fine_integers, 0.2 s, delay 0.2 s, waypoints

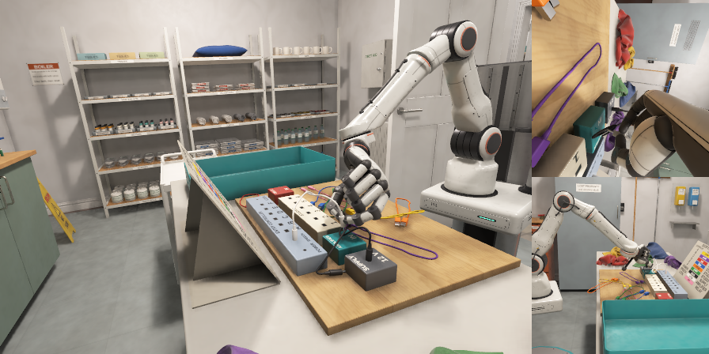R 762 12 105, 85 -3 -53, 7 100 6, 0, tips 25 59 155, 25 84 156, 9 64 89, -14 61 79, -32 60 72. Base. Camera 1209 407 388, -53 -80 -29, -82 57 -6
76161,1182,10524,1118,21259,237,0,2457,5865,15455,2538,8390,15624,931,6448,8851,-1443,6137,7880,-3174,5993,7163,0,0,0

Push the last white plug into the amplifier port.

76159,1230,10121,1116,21274,243,0,2655,6771,14954,2747,7490,15225,932,6382,8849,-1451,6165,7742,-3131,6003,7146,14,8,11
